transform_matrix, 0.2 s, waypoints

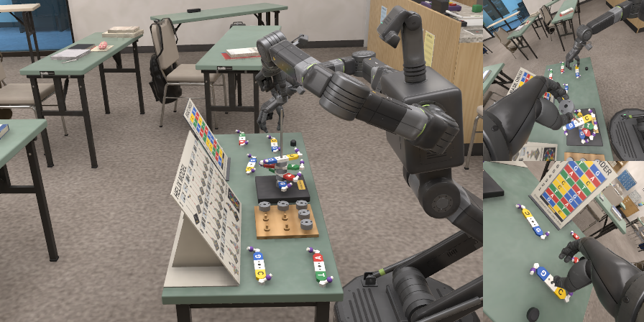R 476 -404 92, 0 1 -100, 95 30 0, 38, tips 15 20 125, 24 73 125, 6 73 125, -10 40 66, -21 39 60. L 461 -29 339, -29 -10 -95, -36 93 1, 27, tips 15 -25 124, 24 -67 125, 6 -67 125, -10 -42 56, -22 -41 51. Base. Camera 552 1537 821, 2 -91 -41, -100 -1 -3
right matrix: -0.298 0.955 0.000 0.476 0.955 0.298 0.010 -0.404 0.009 0.002 -1.000 0.092; gripper: 0.038; thumb: 0.015 0.020 0.125; index: 0.024 0.073 0.125; middle: 0.006 0.073 0.125; ring: -0.010 0.040 0.066; little: -0.021 0.039 0.060
left matrix: -0.888 -0.360 -0.286 0.461 -0.347 0.933 -0.099 -0.029 0.302 0.011 -0.953 0.339; gripper: 0.027; thumb: 0.015 -0.025 0.124; index: 0.024 -0.067 0.125; middle: 0.006 -0.067 0.125; ring: -0.010 -0.042 0.056; little: -0.022 -0.041 0.051
base: 0.000 0.000 0.000

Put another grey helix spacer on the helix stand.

right matrix: -0.160 0.987 -0.002 0.476 0.987 0.160 0.005 -0.414 0.005 -0.001 -1.000 0.087; gripper: 0.039; thumb: 0.014 0.020 0.125; little: -0.021 0.039 0.059
left matrix: -0.887 -0.364 -0.285 0.463 -0.349 0.931 -0.103 -0.031 0.303 0.008 -0.953 0.327; gripper: 0.013; thumb: 0.017 -0.045 0.119; index: 0.022 -0.055 0.122; middle: 0.006 -0.057 0.121; little: -0.021 -0.041 0.051
